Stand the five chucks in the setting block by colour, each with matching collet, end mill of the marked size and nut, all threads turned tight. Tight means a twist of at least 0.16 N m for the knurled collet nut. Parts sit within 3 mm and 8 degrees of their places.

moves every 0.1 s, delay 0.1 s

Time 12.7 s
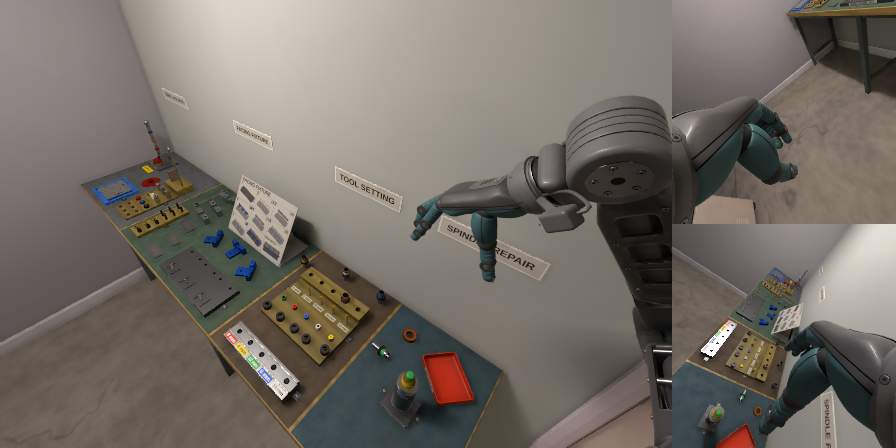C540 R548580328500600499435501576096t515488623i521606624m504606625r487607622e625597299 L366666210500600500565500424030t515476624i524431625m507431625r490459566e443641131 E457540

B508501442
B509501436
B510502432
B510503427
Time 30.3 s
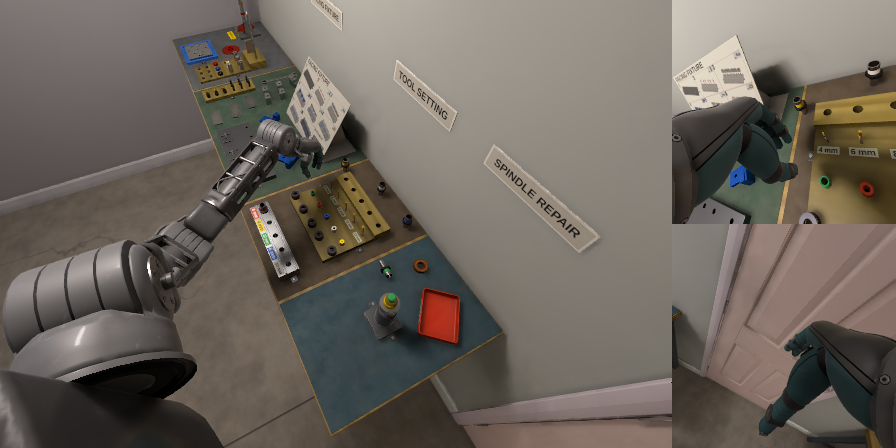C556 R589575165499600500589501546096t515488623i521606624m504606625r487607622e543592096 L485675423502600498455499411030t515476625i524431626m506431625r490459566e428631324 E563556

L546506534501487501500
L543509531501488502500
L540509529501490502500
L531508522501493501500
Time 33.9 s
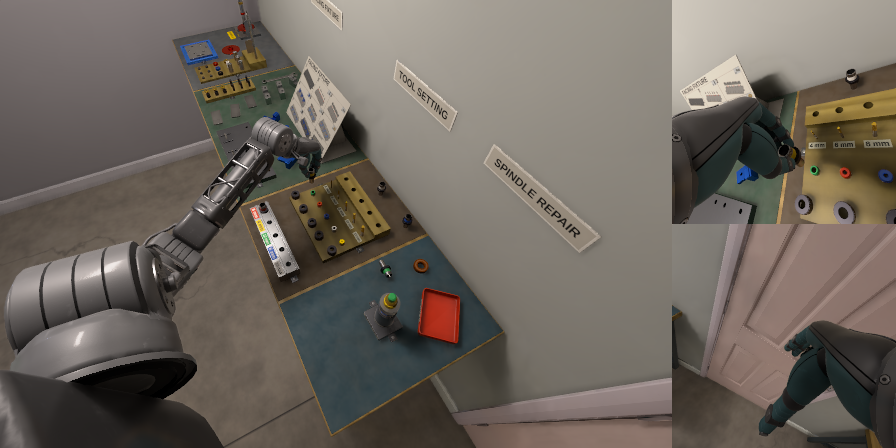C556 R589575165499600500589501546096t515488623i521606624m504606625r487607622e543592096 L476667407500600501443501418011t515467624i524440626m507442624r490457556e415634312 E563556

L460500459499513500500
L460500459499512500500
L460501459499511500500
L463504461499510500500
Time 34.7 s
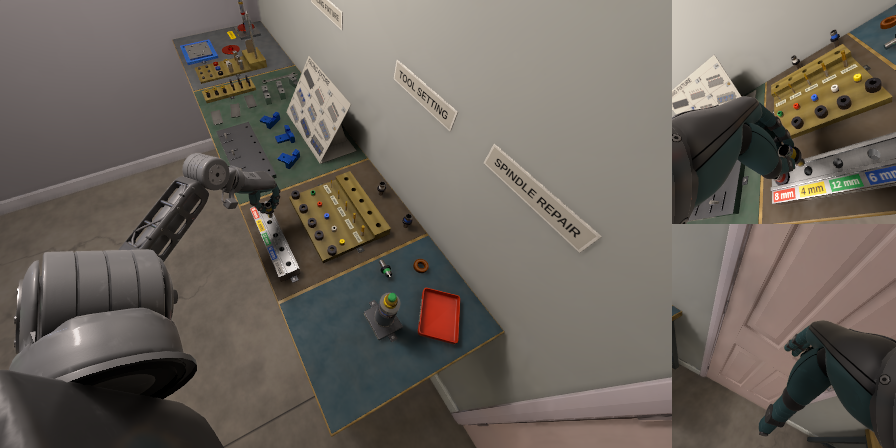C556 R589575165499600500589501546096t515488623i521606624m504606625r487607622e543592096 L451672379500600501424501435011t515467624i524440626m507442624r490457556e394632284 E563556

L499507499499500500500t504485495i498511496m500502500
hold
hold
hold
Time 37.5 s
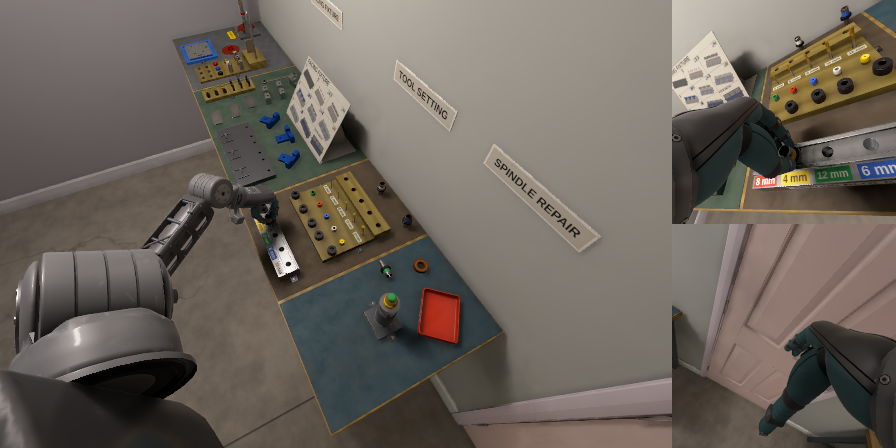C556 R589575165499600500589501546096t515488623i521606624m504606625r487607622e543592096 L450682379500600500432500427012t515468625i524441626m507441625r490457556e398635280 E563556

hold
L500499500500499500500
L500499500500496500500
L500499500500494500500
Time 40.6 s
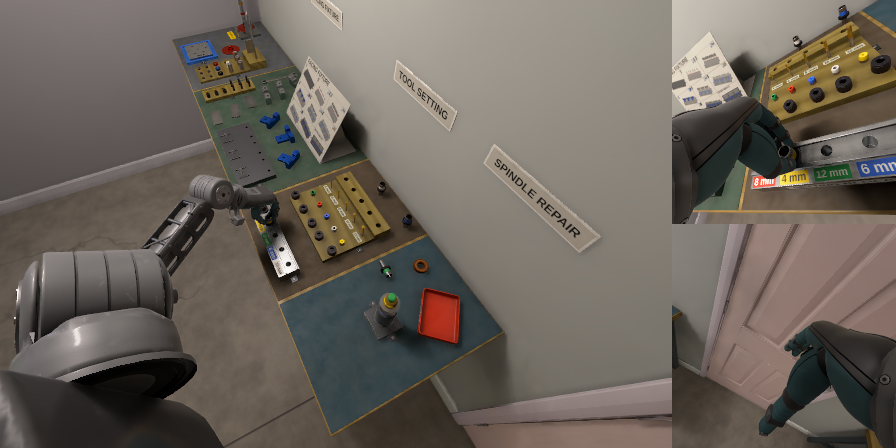C556 R589575165499600500589501546096t515488623i521606624m504606625r487607622e543592096 L450683379500600500432500427013t515468624i524440626m506442625r490457556e398635280 E563556

L501490500t500504500i500496500m500495500
L504482502500499500500t500508500i500491500m500490500r500501503
L516480507500496500500t500505500r500501505
L531483512500493500500i500495500r500501505
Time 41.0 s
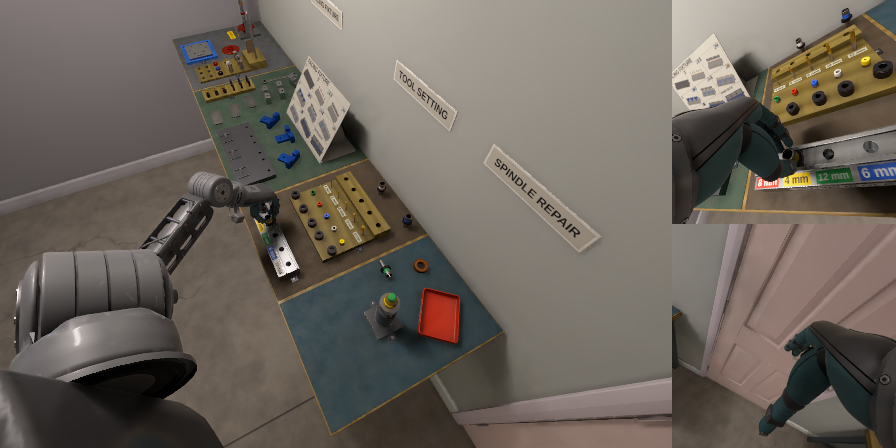C556 R589575165499600500589501546096t515488623i521606624m504606625r487607622e543592096 L451678379500600500433500426026t515475625i524434626m506434625r490458557e398635281 E563556

L545490517500491500500r500501506
L551495520500490500500r500501505
L553498521500489500500
L554499521500489500500r500501502
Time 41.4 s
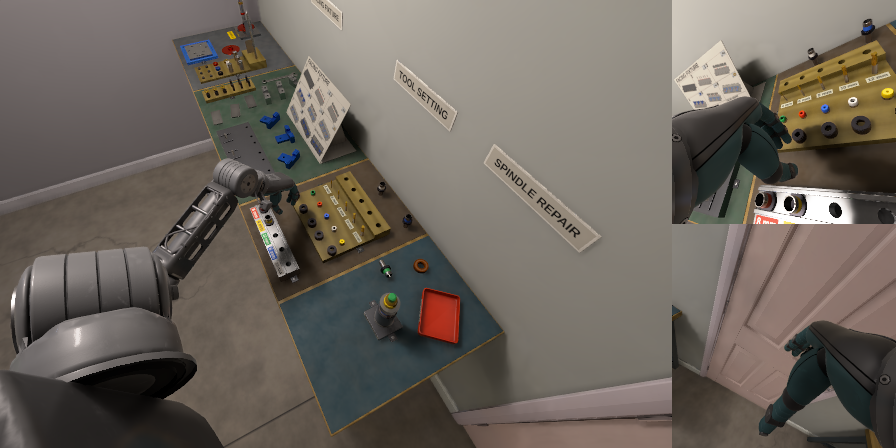C556 R589575165499600500589501546096t515488623i521606624m504606625r487607622e543592096 L469675386500600500443500418030t515476624i524431626m506431625r490459564e410640292 E563556

L554499521500488500500
L555499521500488500500
L554499521500488500500
L554500521500488500500
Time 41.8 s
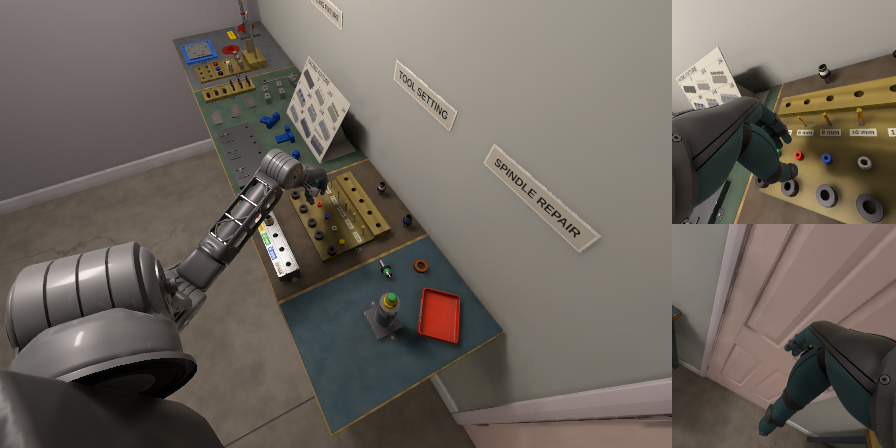C556 R589575165499600500589501546096t515488623i521606624m504606625r487607622e543592096 L490674395500600499457499410030t515476625i524431626m506431625r490460566e429643304 E563556

L554500521501488500500
L555502520501488500500
L554505520500488500500
L553507520500489500500
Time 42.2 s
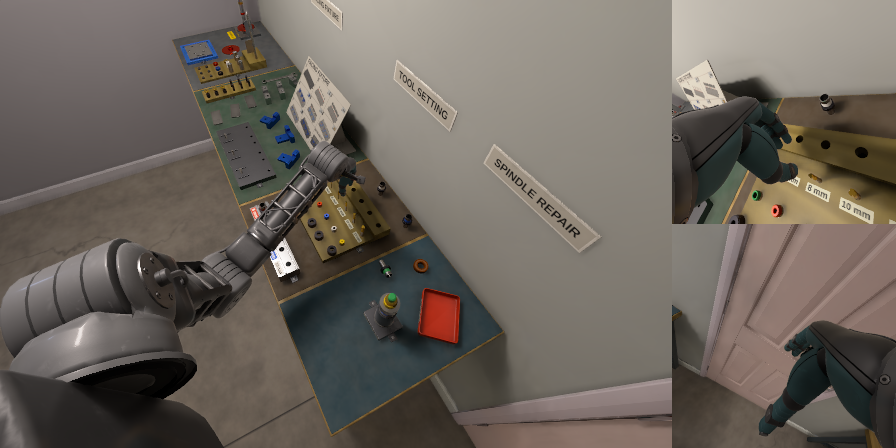C556 R589575165499600500589501546096t515488623i521606624m504606625r487607622e543592096 L512675404500600500473500404030t515476625i524431626m506431625r490460566e450641313 E563556

L550508519501490500500
L545508517501492499500
L536506513500494499500
L525504510500496500500
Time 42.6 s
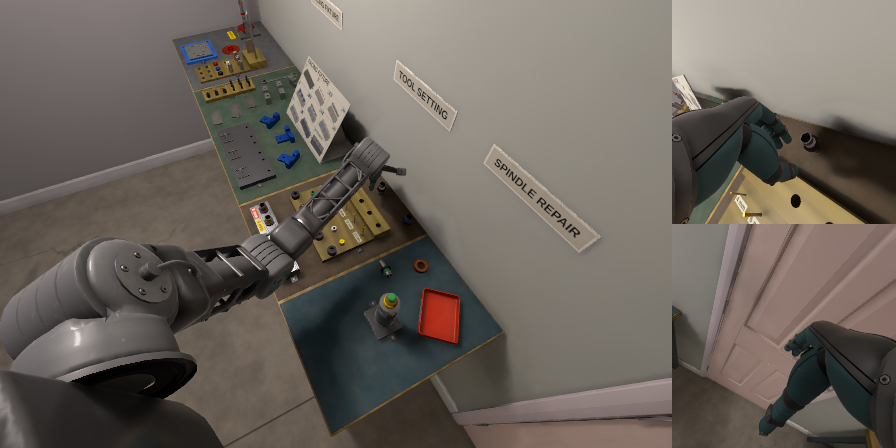C556 R589575165499600500589501546096t515488623i521606624m504606625r487607622e543592096 L530678411500600500485500401030t515476625i524431626m506431625r490460566e466635318 E563556

L513502505
L504501502501499500500
hold
L500501499
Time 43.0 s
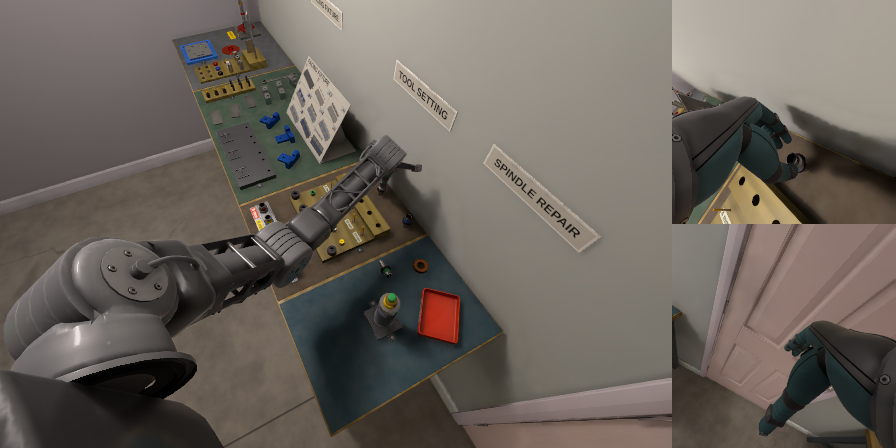C556 R589575165499600500589501546096t515488623i521606624m504606625r487607622e543592096 L536678413500600500489500401030t515476625i524431626m506431625r490460566e473631321 E563556

hold
hold
L499506499
L498512498
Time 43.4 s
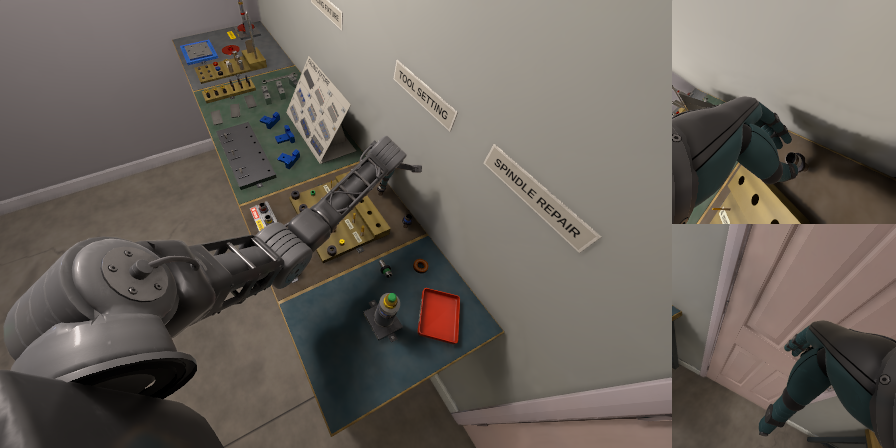C556 R589575165499600500589501546096t515488623i521606624m504606625r487607622e543592096 L536679413500600500489500401030t515476625i524431626m506431625r490460566e473631320 E563556

L498514498
L500511500t500494500i500506500m500504501
L501507501
Li500506500m500505500
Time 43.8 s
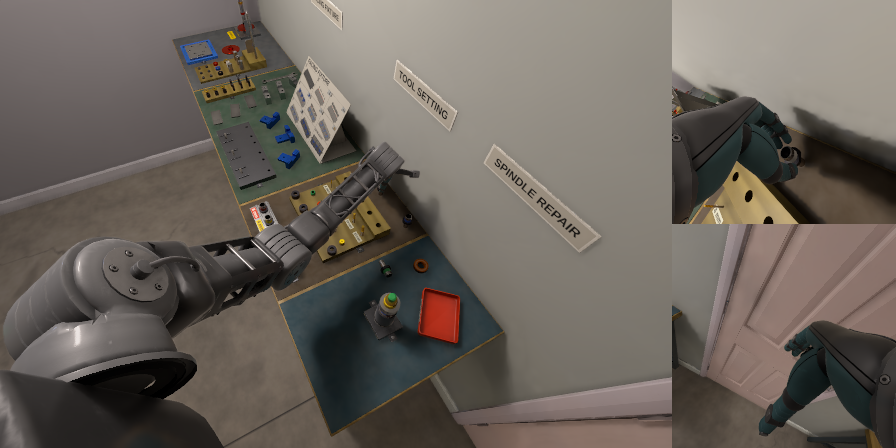C556 R589575165499600500589501546096t515488623i521606624m504606625r487607622e543592096 L536684413500600500489500401025t515473625i524434626m506433625r490460566e473631320 E563556

L500501500t500495500i500506500m500506500
Lt500496500i500506500m500506500
Lt500498500i500506500m500501500
Lt500500499i500507499
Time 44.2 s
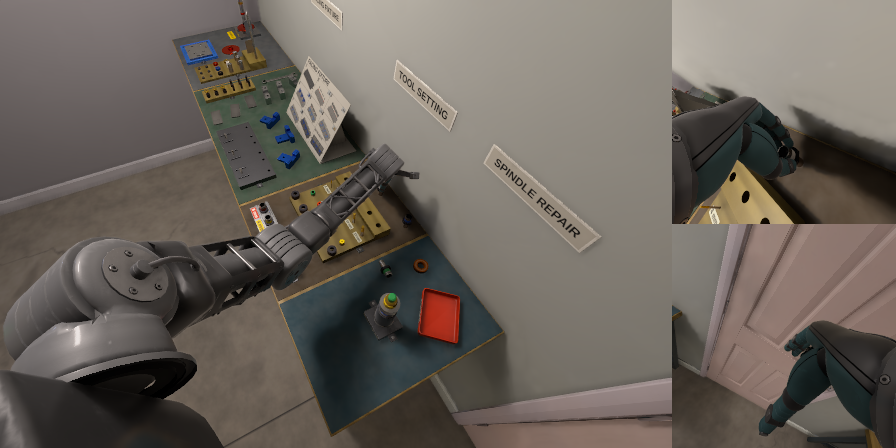C556 R589575165499600500589501546096t515488623i521606624m504606625r487607622e543592096 L536684413500600500489500401016t515470625i524440626m506437626r490460566e473631320 E563556

Lt500493498i499503499m500504498
Lt501487497i499504498m500507498r500500497
Lt501490498i499501499m500505499
L499496499500501500500t502489498i499503499m499506498r500500497
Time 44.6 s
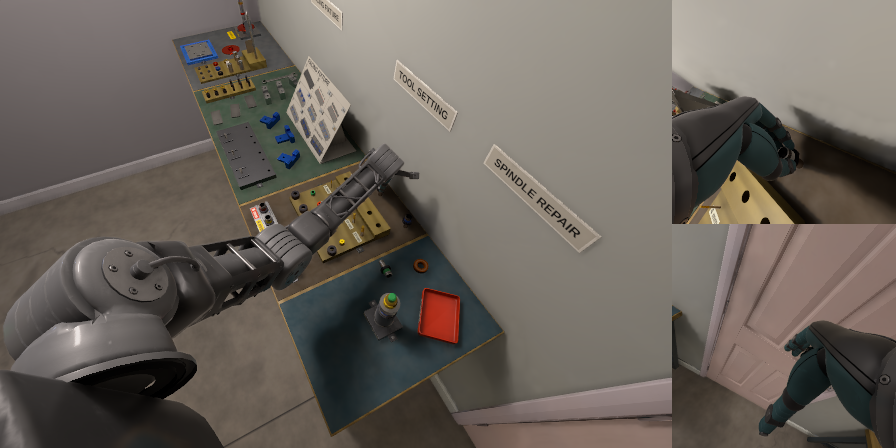C556 R589575165499600500589501546096t515488623i521606624m504606625r487607622e543592096 L536684413500600500489500401014t515469625i524442626m507437626r490460564e473631320 E563556

L498488498500503500500t502489497i499505498m499508497r500500497
L494479495500508500500t501492498m500504498
L489473490500514500500t501491497i499506498m500504498r500500497
L482475483500518500500t501489497i499506498m500505498r500499497
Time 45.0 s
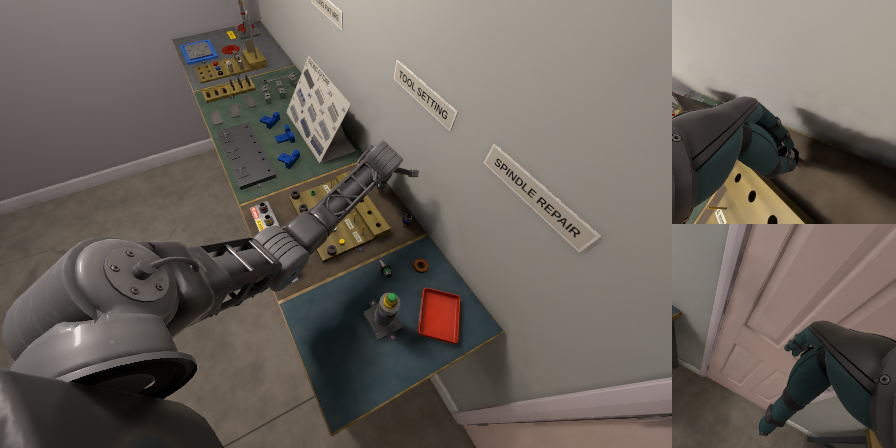C556 R589575165499600500589501546096t515488623i521606624m504606625r487607622e543592096 L535679411500600500481500402012t515467625i524442626m506439626r490460561e467634319 E563556

L478480479500519500500t501488496i499507498
L476485478499520500500t501487496m500506498r500499498
L476488478499520500500t501486495i498508497m500506497r500499498
L477490478499520500500
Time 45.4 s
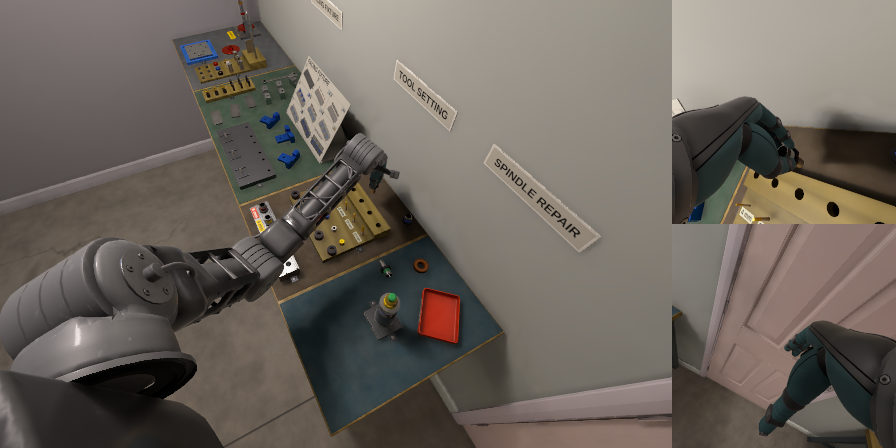C556 R589575165499600500589501546096t515488623i521606624m504606625r487607622e543592096 L527672404500600501459500409011t515467624i524442626m506439626r490459558e456639316 E563556

L478491478500520500500m499507497r500499499
L478492479500520500500
L478494479500520500500
L478495480499520500500
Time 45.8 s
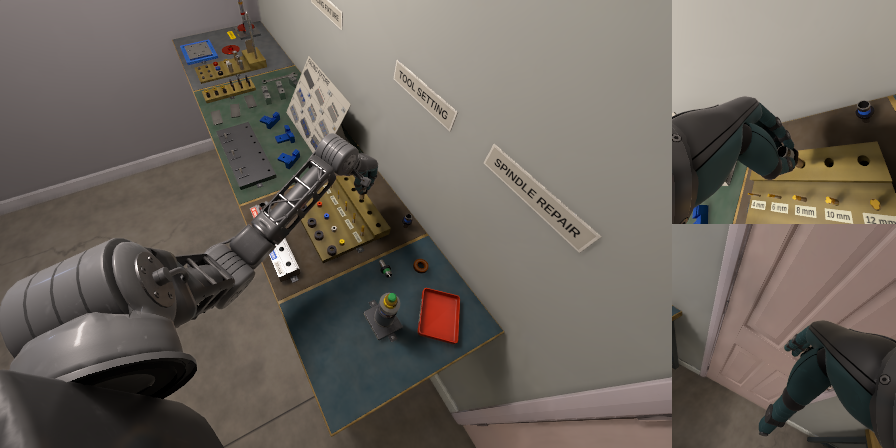C556 R589575165499600500589501546096t515488623i521606624m504606625r487607622e543592096 L517668394500600501433500426011t515467624i524442625m506440625r490458556e438641313 E563556

L479497479499520500500
L479497480499519500500
L479499479500519500500
L479500480500520500500
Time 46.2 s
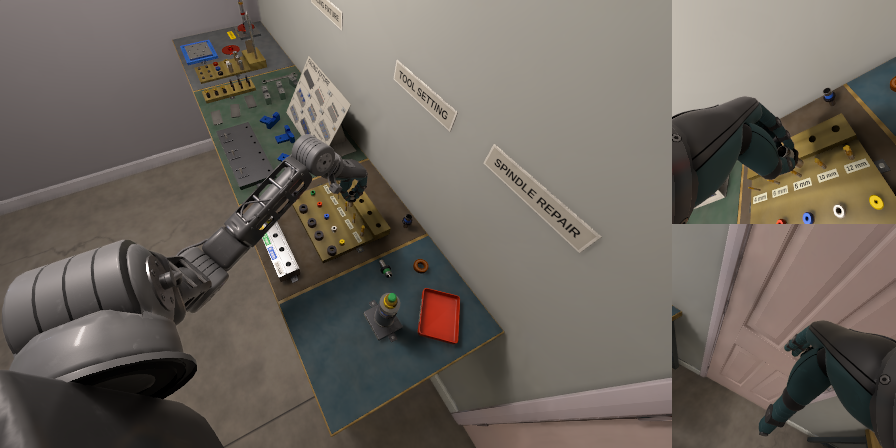C556 R589575165499600500589501546096t515488623i521606624m504606625r487607622e543592096 L510667386500600500417500444011t515467624i524442625m506440625r490458556e429640311 E563556

L478500480500520500500
L478500480499520500500
L479501479499520500500
L479501480499519500500
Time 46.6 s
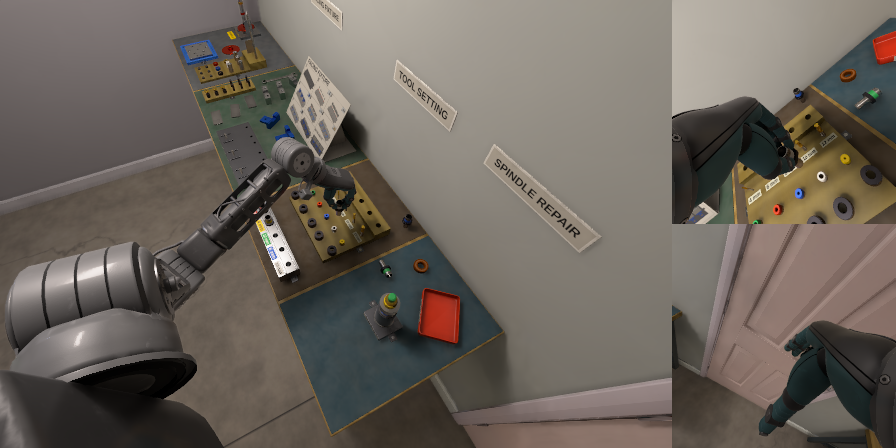C556 R589575165499600500589501546096t515488623i521606624m504606625r487607622e543592096 L500667377500600500404500473011t515467624i524442625m506440625r490458556e416637308 E563556

L479500479500519500500
L478500479500520500500
L478501479500520501500
L478501479499520501500
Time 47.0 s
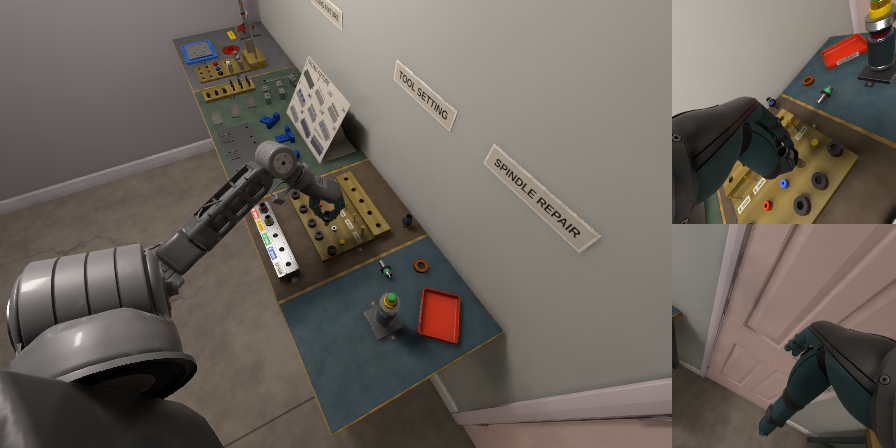C556 R589575165499600500589501546096t515488623i521606624m504606625r487607622e543592096 L491667368500600501400500500011t515467624i524442625m506440625r490458556e408635305 E563556

L477501478499520500500
L477501477499520500500
L476500477500519500500
L476500476500519500500
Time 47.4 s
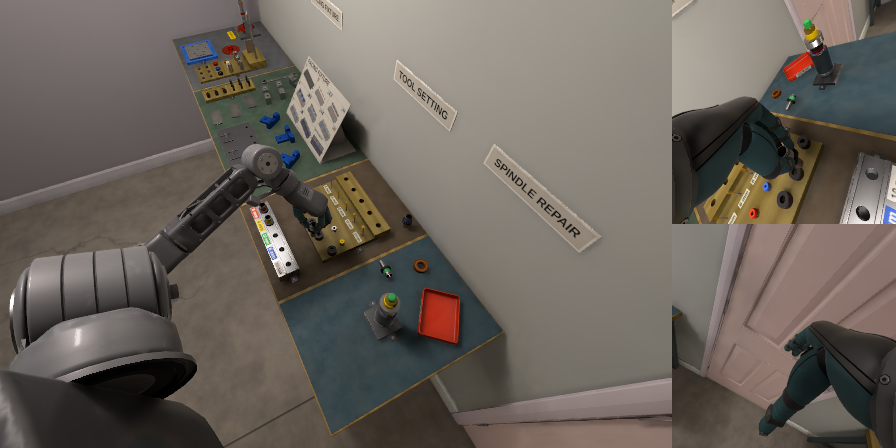C556 R589575165499600500589501546096t515488623i521606624m504606625r487607622e543592096 L482667359500600500404500528011t515467624i524442625m506440625r490458556e401632302 E563556

L474501475500520500500
L474503475499520501500
L475506476499519501500
L480510480500515500500
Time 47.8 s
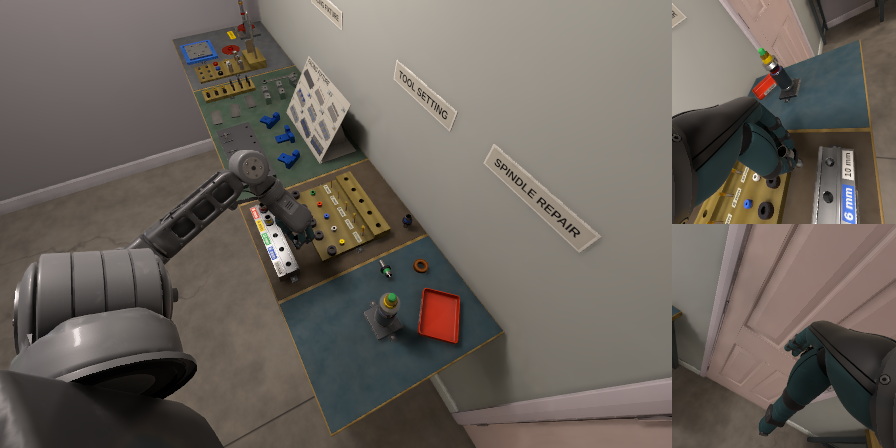C556 R589575165499600500589501546096t515488623i521606624m504606625r487607622e543592096 L472668349500600500415500553011t515467624i524442625m506440625r490458556e394628298 E563556

L488515487500508500500e496500489
L495513495
L499507499
hold
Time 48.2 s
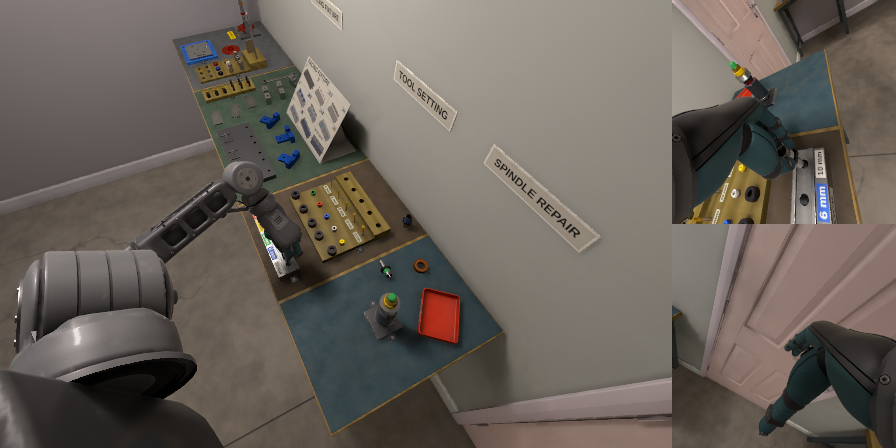C556 R589575165499600500589501546096t515488623i521606624m504606625r487607622e543592096 L468673344500600500421500561011t515467624i524442625m506440625r490458556e393628295 E563556

hold
hold
L500501500500499500500
L501502498500496500500
L501504497500494500500
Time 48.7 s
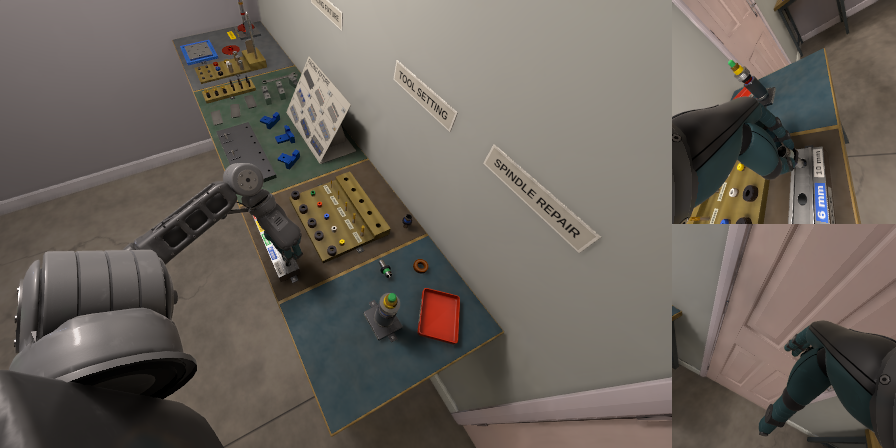C556 R589576165499600500589501546096t515488623i521606624m504606625r487607622e543593096 L467674344500600500421500561011t515467624i524442625m506440625r490458556e393628295 E563556

L501505498500495500500
L500506499
L500506500
L500506500
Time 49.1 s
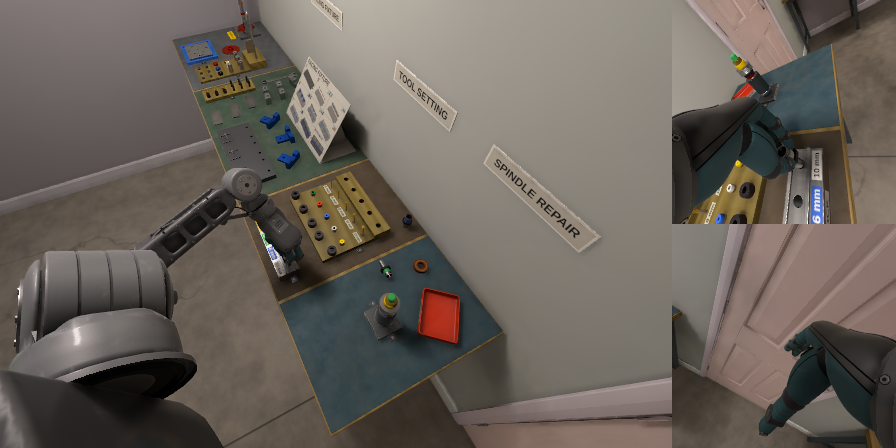C556 R589576165499600500589501546096t515488623i521606624m504606625r487607622e543593096 L468676343500600500417500556011t515467624i524442625m506440625r490458556e393629292 E563556

L500505500
L500505500
L499505500
L499505500
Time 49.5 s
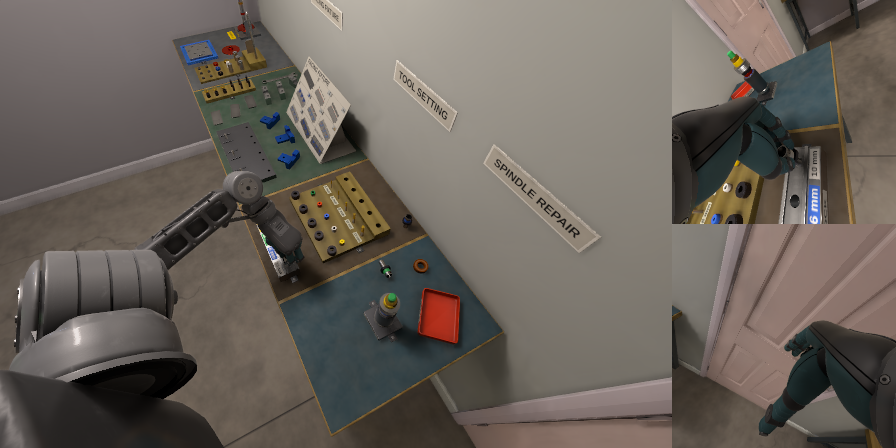C556 R589576165499600500589501546096t515488623i521606624m504606625r487607622e543592096 L468678343500600500417500556011t515467624i524442625m506440625r490458556e394630292 E563556

L499505501
L499506501t503487496i498509497m500506498r500499499
L499506501
L499505500
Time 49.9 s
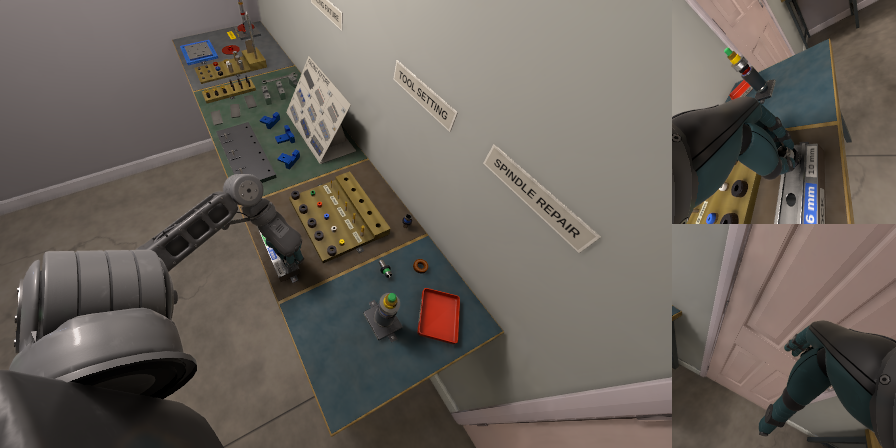C556 R589576165499600500589501546096t515488623i521606624m504606625r487607622e543592096 L467681344500600500417500556011t515467624i524442625m506440625r490457556e394630291 E563556

L499505500
L499505500
L500505500
L500504500t501486496
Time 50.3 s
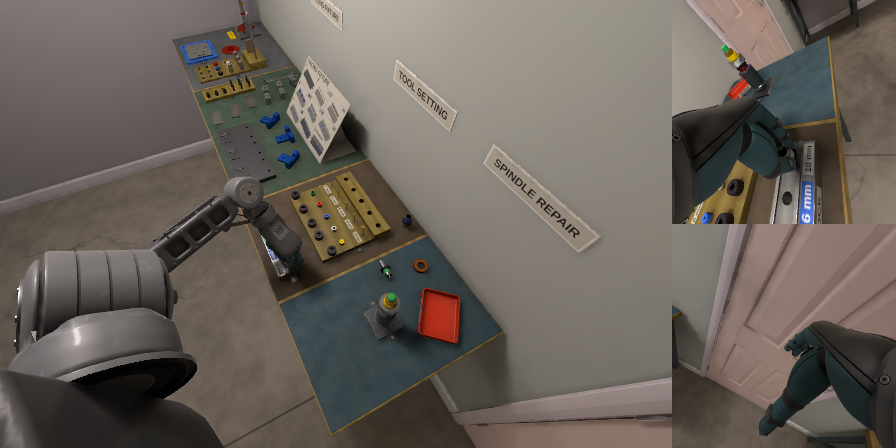C556 R589576165499600500589501546096t515488623i521606624m504606625r487607622e543592096 L467683344500600500417500556011t516467624i523442626m506440626r490457555e394630291 E563556

hold
L500500500
hold
hold
hold
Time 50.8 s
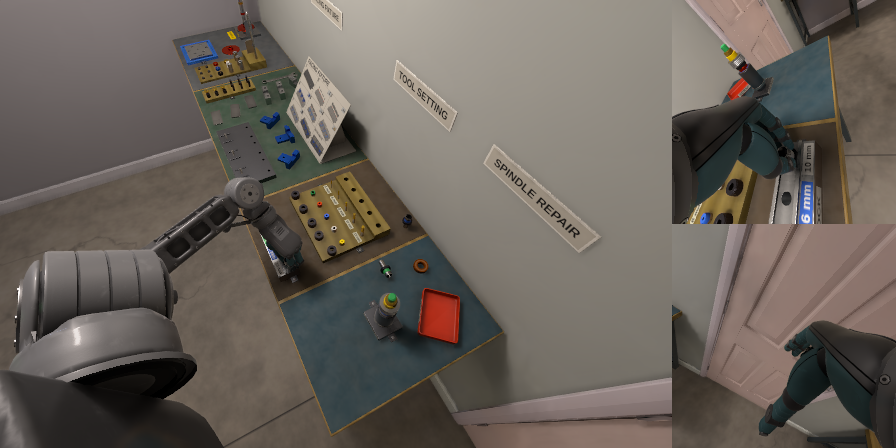C556 R589576165499600500589501546096t515488623i521606624m504606625r487607622e543593096 L467683344500600500417500556011t515468624i523443625m506440625r490457555e394630291 E563556

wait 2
L499500500500499500500t500491497i499505498m500503499
L499500500500498500500t500498500i500501500m500501500
L500499500500498500500t500502500i500498500m500499500
L500497500t500504500i500496500m500497500
L501490501500499500500t500506500i500491500m500493500r500501501
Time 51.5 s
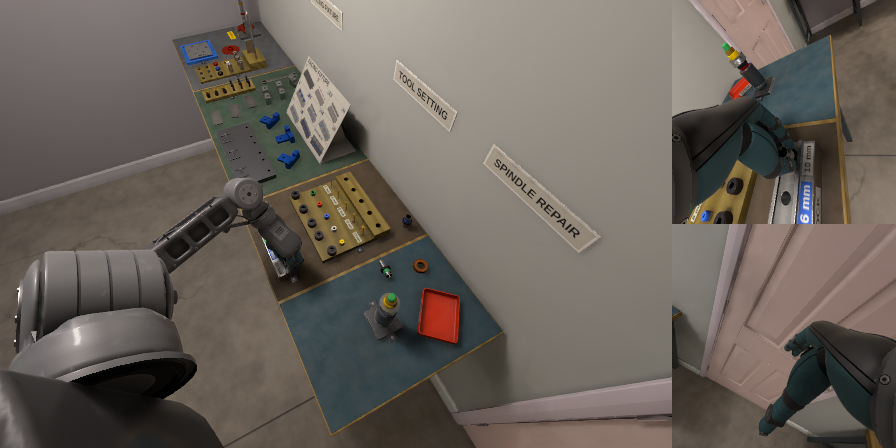C556 R589576165499600500589501546096t515488623i521606624m504606625r487607622e543593096 L467683344500600500416500554015t515469625i524441626m506439626r490457555e394630291 E563556

L503483502500497500500t500508500i500489500m500491500r500501505
L513481506500491500500t500504500i500493500m500494500r500503506
L523484509500484500500r500502507
L531490512500480500500r500501505
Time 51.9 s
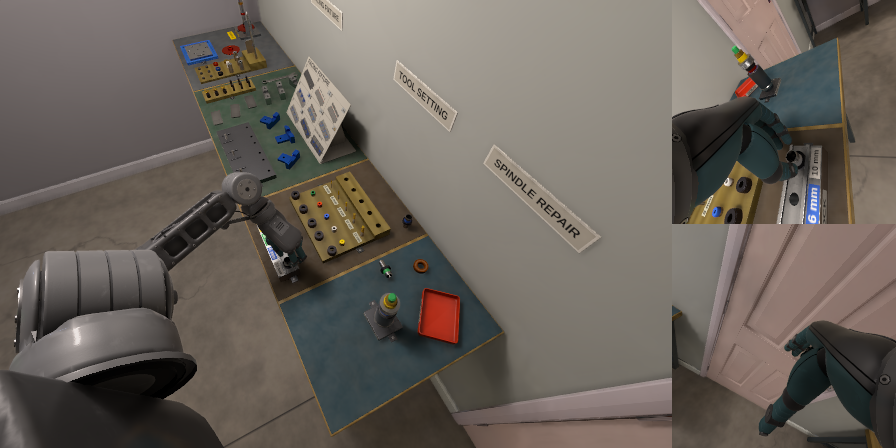C556 R588576165499600500589501546096t515488623i521606624m504606625r487607622e543592096 L469677345500600500413500549030t515476625i523431626m506431626r490458560e394630291 E563556

L532496513500480500500r500500504
L532499514500480500500
L531499513500480500500
L530499513500479500500
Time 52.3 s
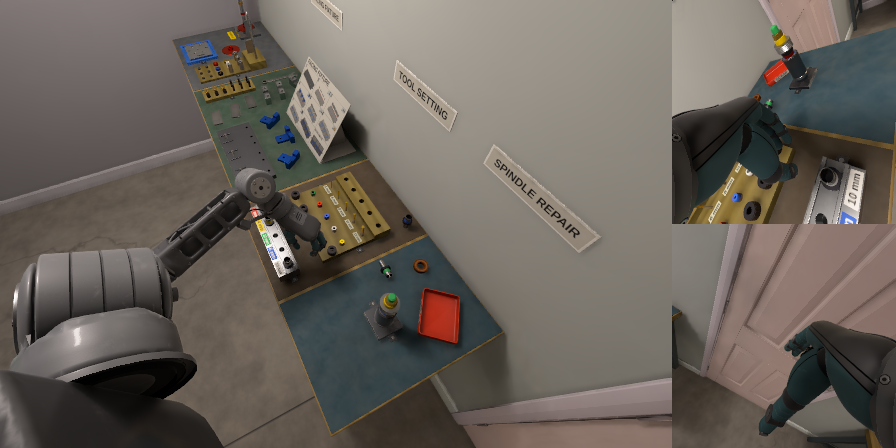C556 R589576165499600500589501546096t515488623i521606624m504606625r487607622e543592096 L483675351500600500402500520030t515476624i523431626m506430626r490460565e402636293 E563556

L529499512501480499500
L528500512501480499500e522513497
L527500511500480500500e524513497
L528500511500480500500
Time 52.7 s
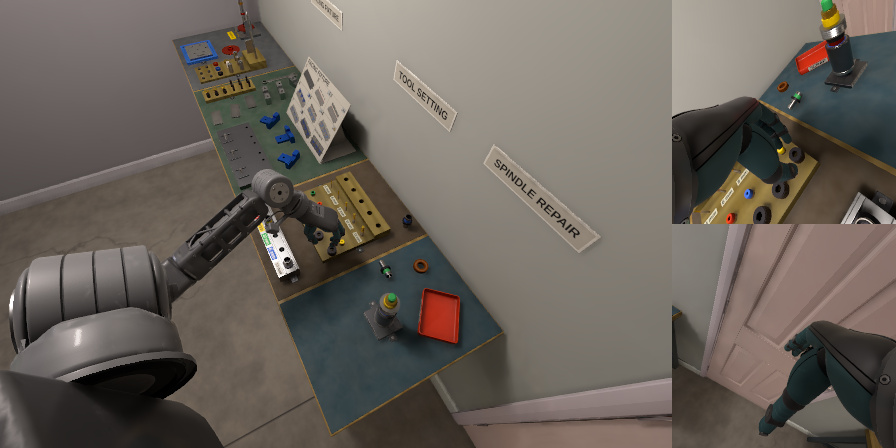C556 R589576165499600500589501546096t515488623i521606624m504606625r487607622e543592096 L494675356500600500400500492030t515476624i523431626m506430626r490460565e411641293 E563556

L527499512501480500500r500500501
L526499512501480500500
L527500511500479500500
L527500511500480500500
